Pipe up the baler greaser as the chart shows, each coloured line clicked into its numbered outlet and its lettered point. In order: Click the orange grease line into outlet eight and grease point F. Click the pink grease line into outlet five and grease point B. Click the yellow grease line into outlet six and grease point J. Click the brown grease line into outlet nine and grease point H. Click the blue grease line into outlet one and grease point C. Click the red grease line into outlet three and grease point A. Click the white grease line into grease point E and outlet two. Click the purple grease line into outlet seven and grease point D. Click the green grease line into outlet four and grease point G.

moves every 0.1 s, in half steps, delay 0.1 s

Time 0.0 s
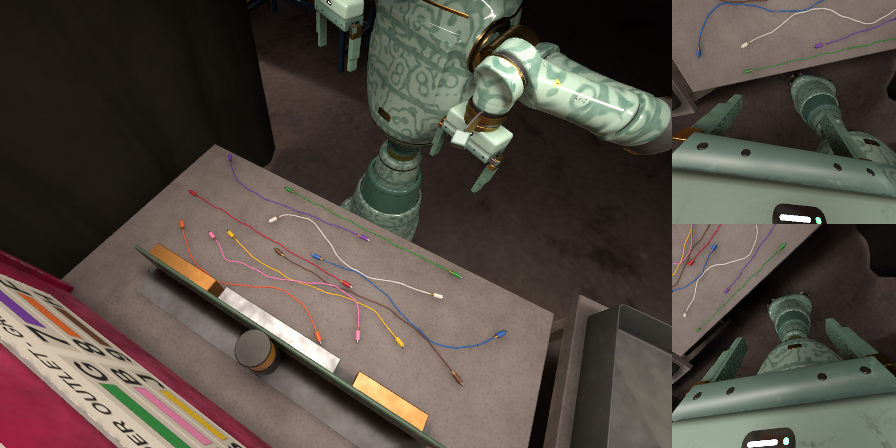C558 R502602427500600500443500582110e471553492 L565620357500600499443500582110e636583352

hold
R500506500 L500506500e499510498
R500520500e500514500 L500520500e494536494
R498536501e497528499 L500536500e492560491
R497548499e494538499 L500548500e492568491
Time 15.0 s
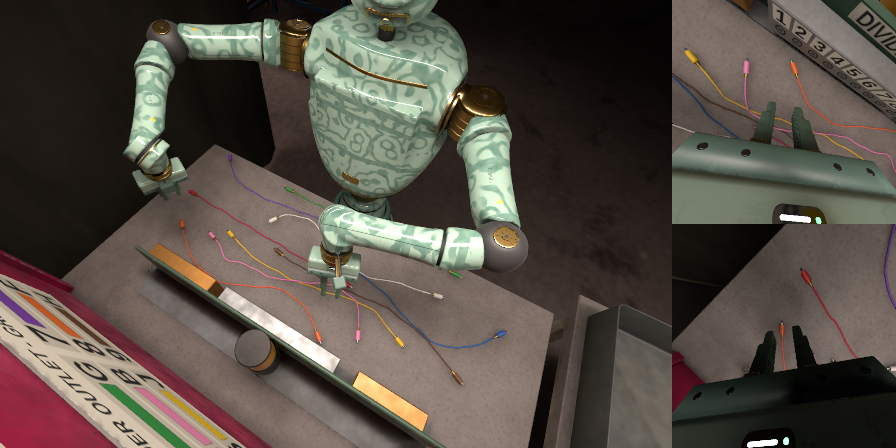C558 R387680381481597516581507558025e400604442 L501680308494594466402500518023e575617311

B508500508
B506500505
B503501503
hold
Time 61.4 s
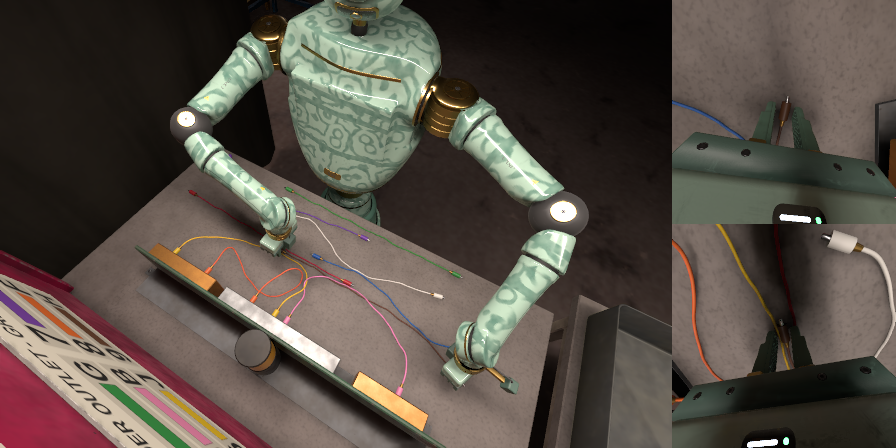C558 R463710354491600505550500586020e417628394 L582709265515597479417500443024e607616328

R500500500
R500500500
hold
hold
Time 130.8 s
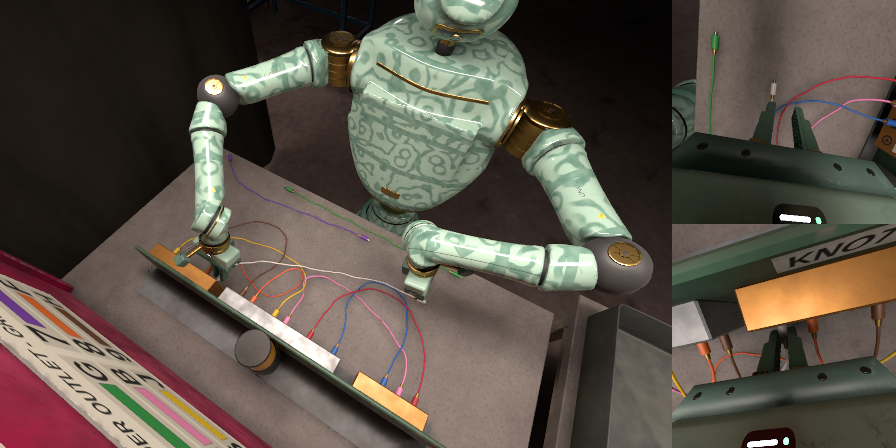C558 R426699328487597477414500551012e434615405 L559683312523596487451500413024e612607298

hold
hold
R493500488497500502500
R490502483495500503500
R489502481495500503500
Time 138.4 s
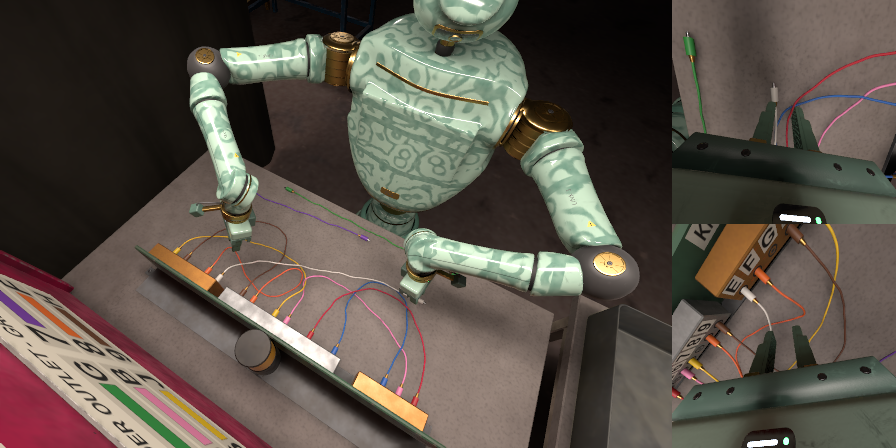C558 R436684346475596488458500591025e430605416 L560696313517598486438500421024e613613298

L516540507505466509500
L509540504503478505500
L504538502502490503500
L501532502
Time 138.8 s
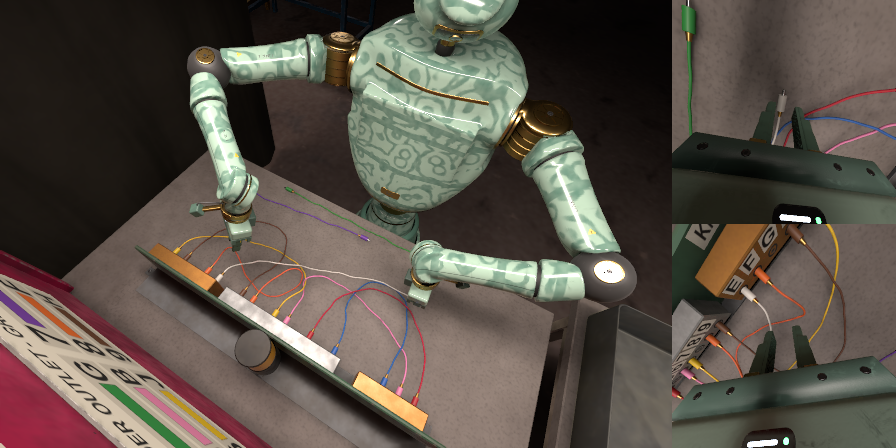C558 R436684346475596488458500591025e430605416 L563704314514599493455500411024e619621300

L500522500
L500512500
hold
hold
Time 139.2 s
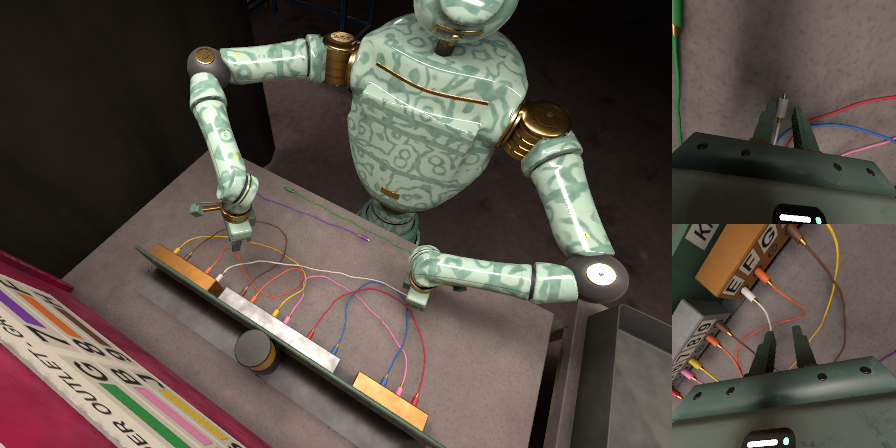C558 R436684346475596488458500591025e430605416 L563709314514599493456500410024e619624300

L499498503500500500476
hold
hold
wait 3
R502498503 L500486500
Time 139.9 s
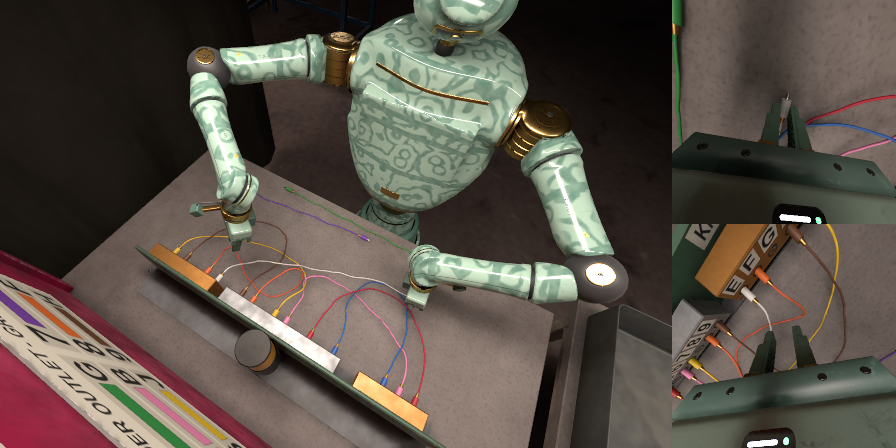C558 R436684346475596488458500591025e430605416 L562709314514599493456500410012e619624300

R503498505 L500470500500502500500
R505496509 L496452498500508500500
R507494512 L492440495500516500500
R508492516 L482436490500526500500
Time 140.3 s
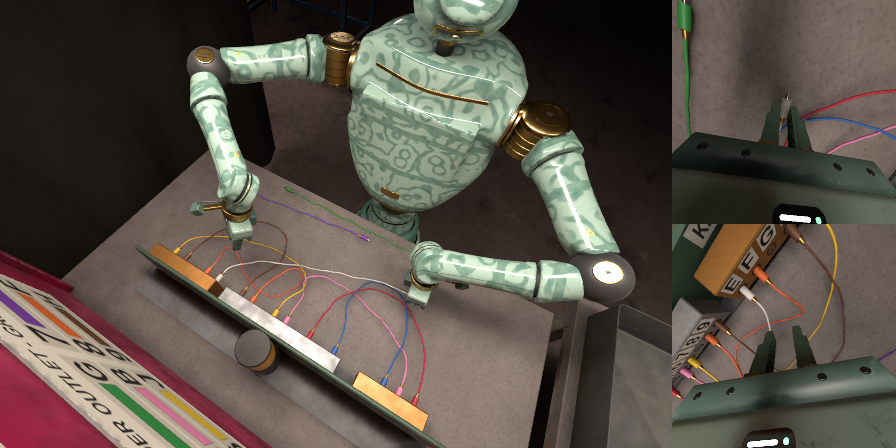C558 R437684346475596488458500591025e430604416 L562703314513599493454500411012e619621300

R509492518 L470440486499536498500
R508494516500502500500 L455452481499538498500
R508494514 L448462476499538498500
R507496512 L444474473500536500500
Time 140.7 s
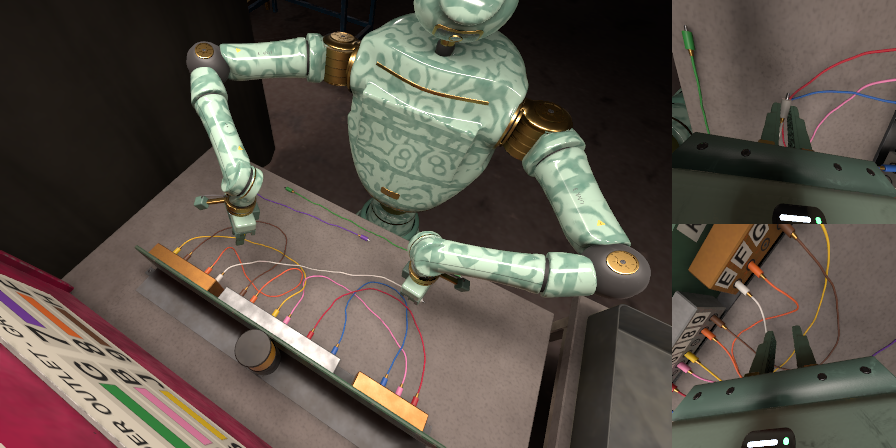C558 R438683350475596488459501591025e429603419 L556691311512599489434500425012e615612298

R506496510 L446484472500532500500
L457490479498522501500
R503498505 L471494487
R502498503 L487498494
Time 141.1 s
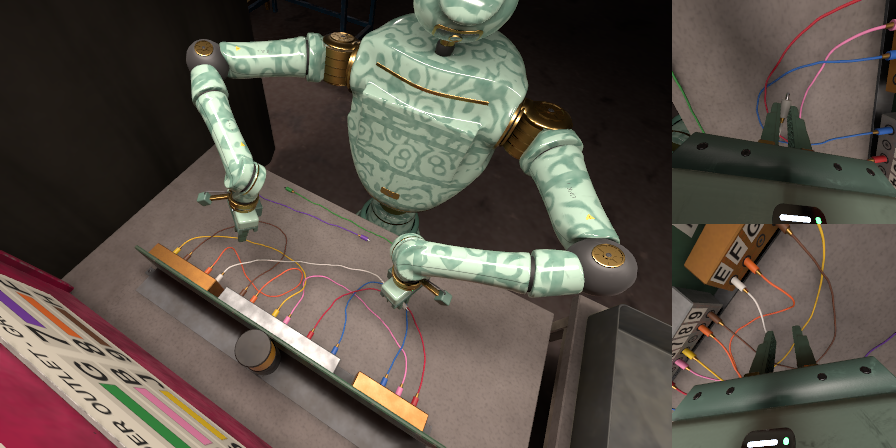C558 R440682351475596488459501591025e429603420 L545687306510599487419500441012e606608298

L496498498501500502500
hold
L501500502500500500500
L501500502
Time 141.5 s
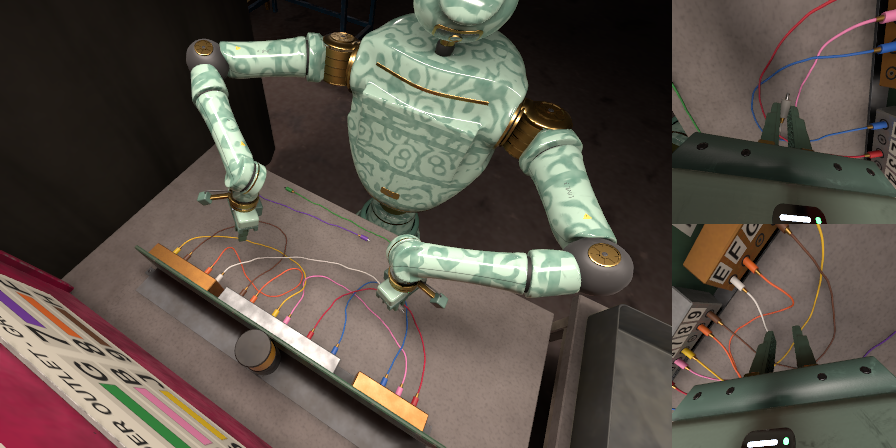C558 R440682352475596488459500591025e429603420 L543686305509599487419500442012e605608298

B504500500
B509499500
B514499500
B516499500
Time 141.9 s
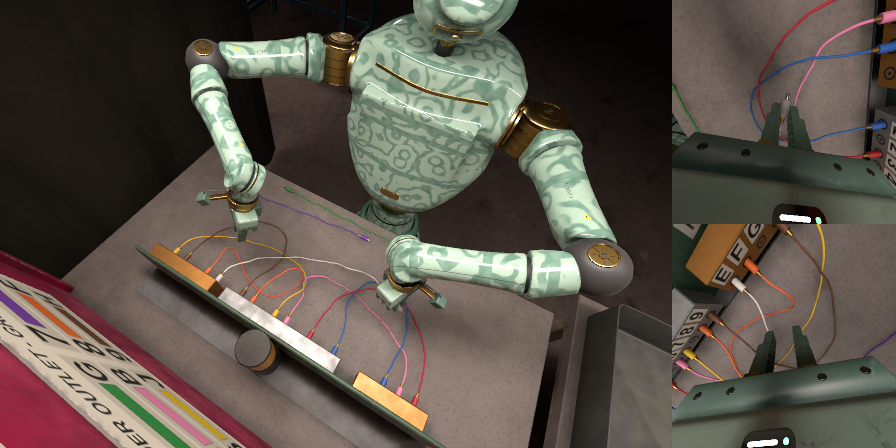C558 R439682351475596488459501591025e428603419 L542686304509599486419500442012e604608297

B514499500
R501498502 B509499500
hold
hold
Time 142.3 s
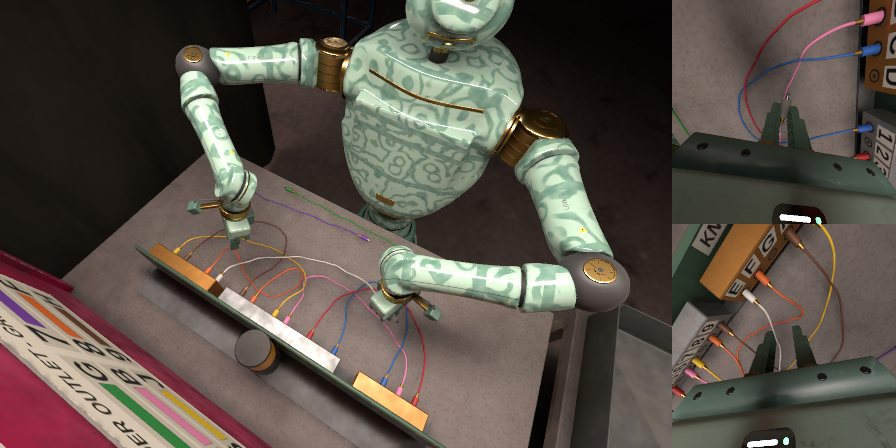C558 R436682345475596489459500591025e425603414 L539687298509599487419500442012e601608292

hold
hold
hold
L487500498500504500500
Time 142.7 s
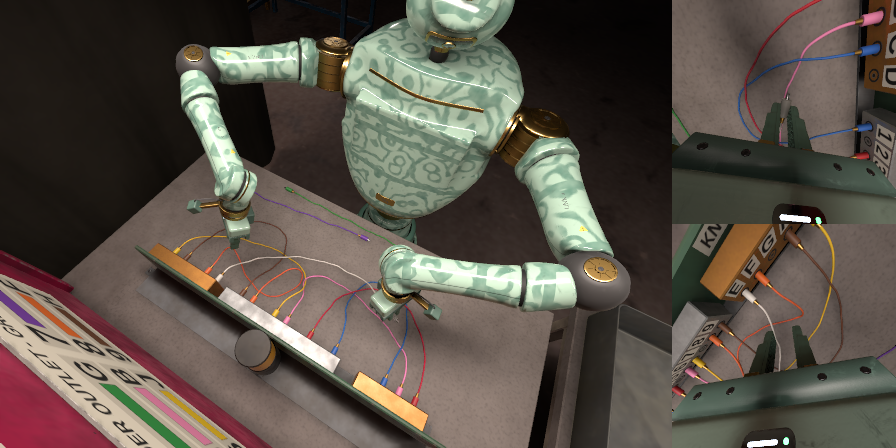C558 R436682346475596488459500591025e425603415 L539686299509599487419500442012e601608292

L475498497500512500500
L464498494500522500500
L461500494500532500500
L461500494500536500500
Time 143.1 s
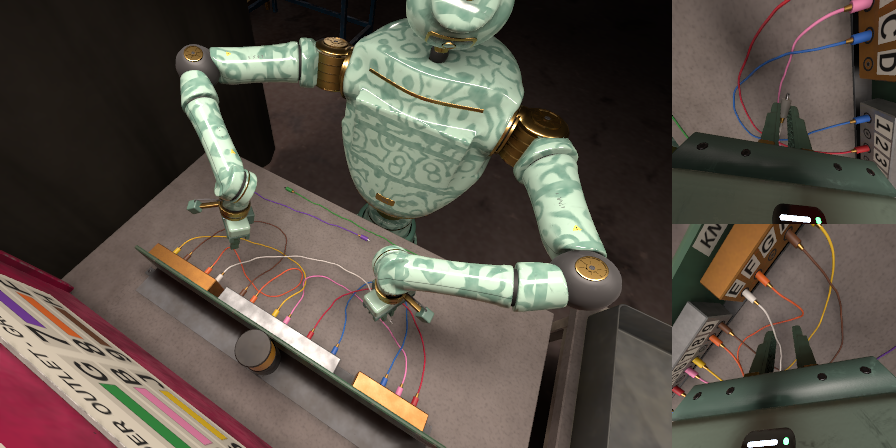C558 R436682346475596488459500591025e425603415 L534686298508599486414500449012e597608292

L464498494498536501500
L464498494499536503500
L464500494501536502500
L462500495500536500500
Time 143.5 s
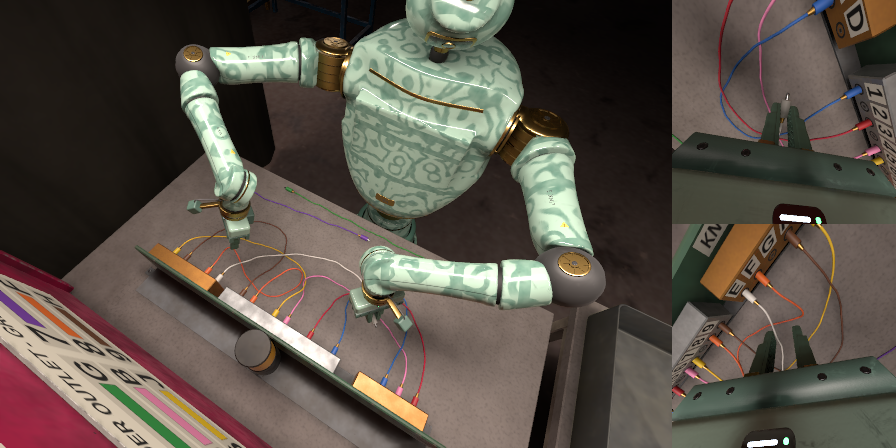C558 R436682346475596488459500591025e425603414 L526686297504599484404500474012e591607293

L464500494500536500500
L464500494500536500500
L464500494500536500500
L464500494498536501500
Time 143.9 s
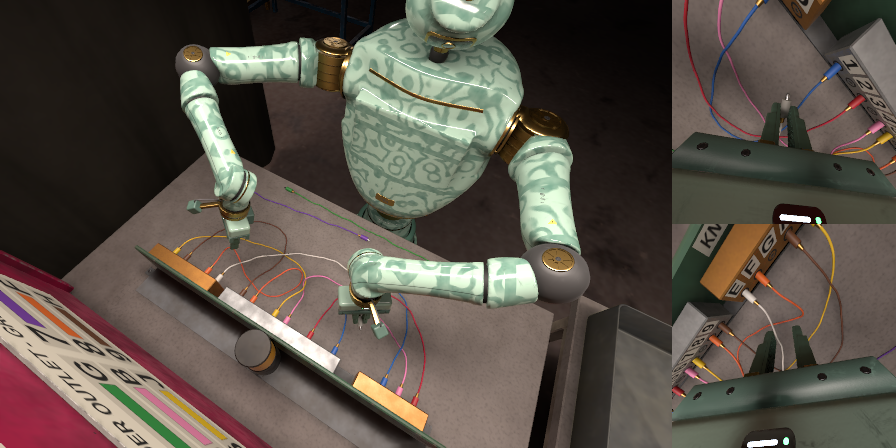C558 R436682346475596488459500591025e425603414 L518687295500599484400500500012e585607295

L463502492499536503500
L463504492501536502500
L464506494500536500500
L465510493498536501500
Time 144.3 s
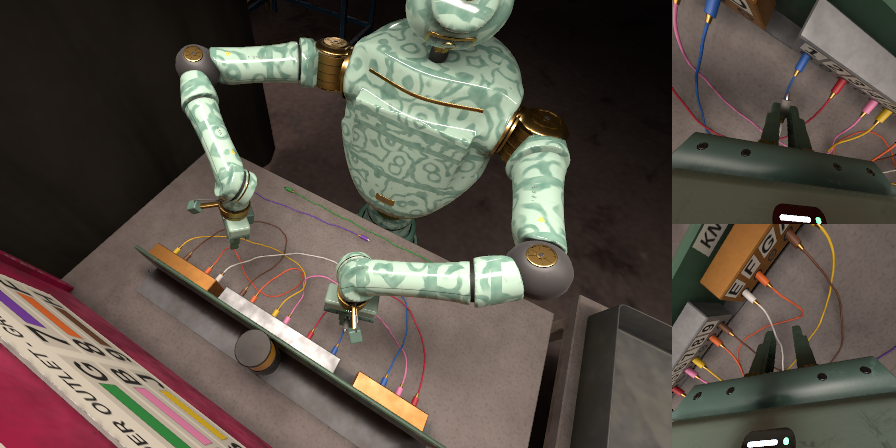C558 R436682346475596488459500591025e425603414 L510687294496599485404500527012e580607296

L466518490498534501500
L471530487500526500500
L477540486500514500500
L485536491
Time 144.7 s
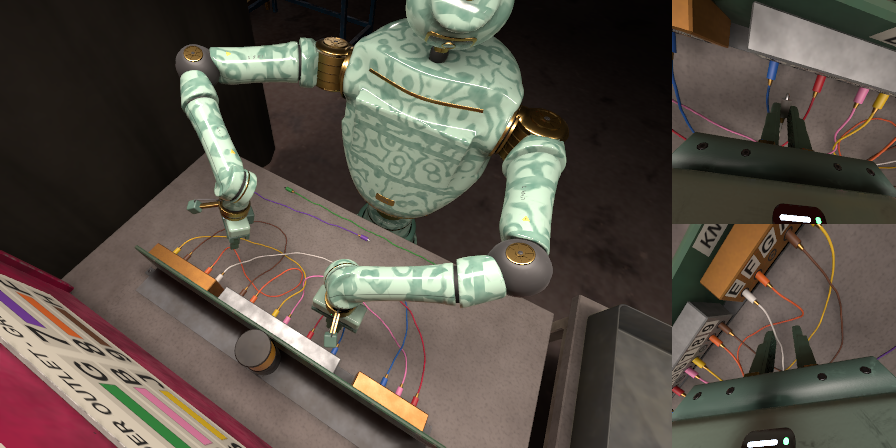C558 R436682346475596488459500591025e425603414 L503691292493599486413501549012e575611298

L494526494498502501500
L499512498
hold
hold
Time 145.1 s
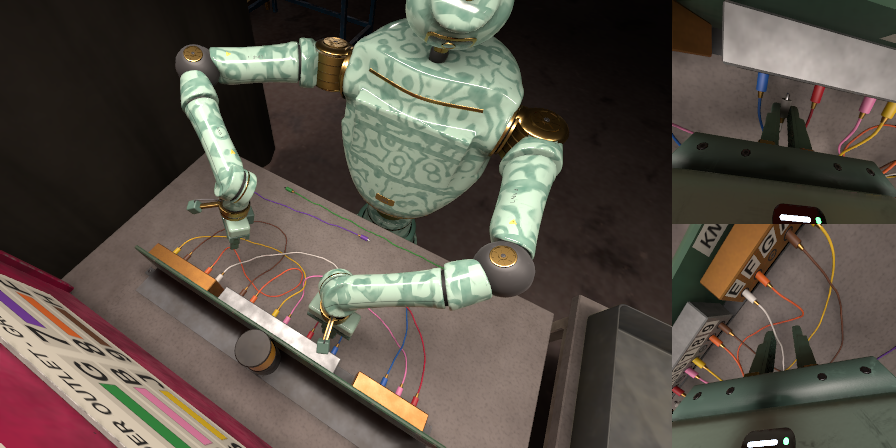C558 R436682346475596488459500591025e425603414 L501697290492599485414500551012e572615300

L500500500
hold
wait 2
L496498493503498501500
L492496486
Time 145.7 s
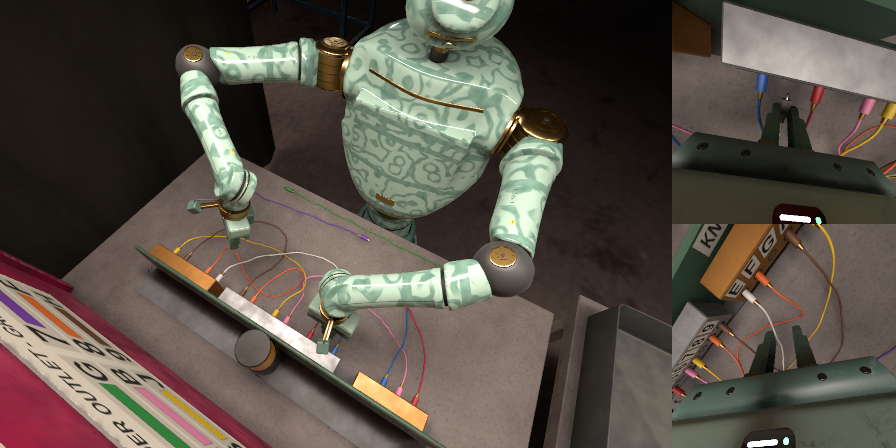C558 R436682346475596488459500591025e425603415 L500698290492599486414500551012e572615300

L489498486502498499500
L489498486
L490498483
L491498482
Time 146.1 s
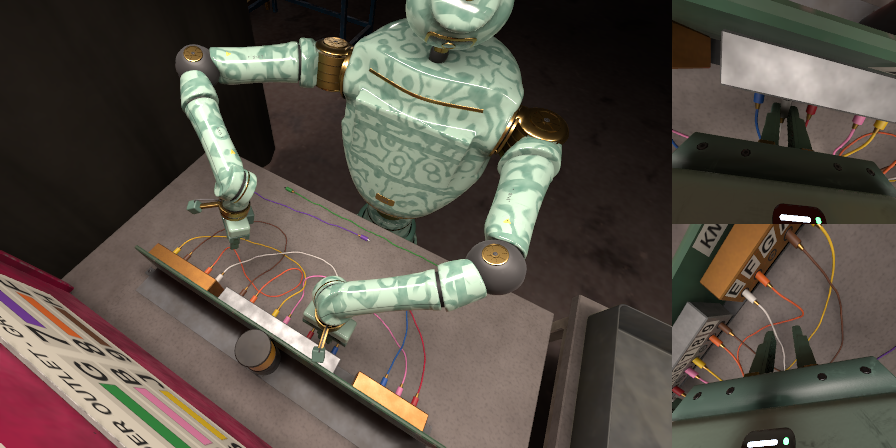C558 R436682346475596488459500591025e425603414 L498697287493599487413500550012e570616301

hold
hold
hold
L494500487497500502500
L490500480495500503500
